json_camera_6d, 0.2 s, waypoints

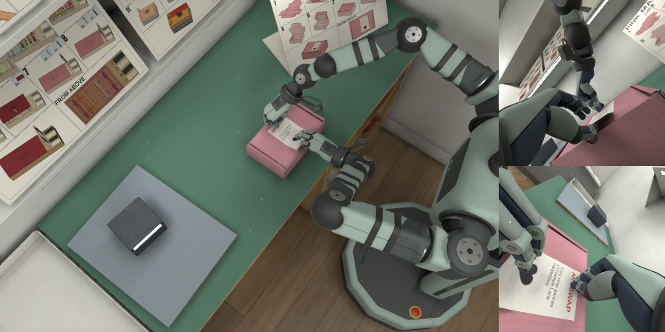R 83 -129 1404, 3 40 92, -89 43 -16, 0, tips 11 41 102, 17 36 103, 4 40 103, -10 42 102. L 165 -83 1369, -57 -17 80, 65 51 57, 20, tips 15 -22 104, 20 -54 105, 5 -54 105, -9 -34 55. Base. Camera 2119, -4 -40 -92
{"right": {"position": [0.083, -0.129, 1.404], "rotation": [0.461, 0.807, -0.368, -0.887, 0.434, -0.159], "gripper": 0.000, "thumb": [0.011, 0.041, 0.102], "index": [0.017, 0.036, 0.103], "middle": [0.004, 0.040, 0.103], "ring": [-0.010, 0.042, 0.102]}, "left": {"position": [0.165, -0.083, 1.369], "rotation": [0.505, -0.844, 0.180, 0.649, 0.508, 0.566], "gripper": 0.020, "thumb": [0.015, -0.022, 0.104], "index": [0.020, -0.054, 0.105], "middle": [0.005, -0.054, 0.105], "ring": [-0.009, -0.034, 0.055]}, "base": [0.000, 0.000, 0.000]}

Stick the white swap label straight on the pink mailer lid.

{"right": {"position": [0.084, -0.128, 1.408], "rotation": [0.448, 0.814, -0.370, -0.894, 0.423, -0.151], "gripper": 0.000, "thumb": [0.014, 0.057, 0.092], "index": [0.018, 0.029, 0.100], "middle": [0.003, 0.036, 0.102], "ring": [-0.010, 0.042, 0.102]}, "left": {"position": [0.183, -0.046, 1.317], "rotation": [0.505, -0.844, 0.181, 0.657, 0.512, 0.554], "gripper": 0.019, "thumb": [0.013, -0.023, 0.105], "index": [0.020, -0.054, 0.105], "middle": [0.005, -0.053, 0.105], "ring": [-0.009, -0.033, 0.055]}, "base": [0.000, 0.000, 0.001]}
